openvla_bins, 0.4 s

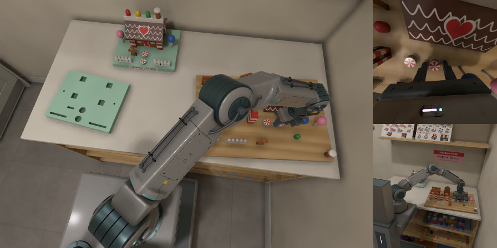R 397 -5 811, 1 35 94, 98 -20 7, 39. Base. Camera 797, 0 -34 -94

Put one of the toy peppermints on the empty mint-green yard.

128 127 125 128 128 128 1 128 128 128
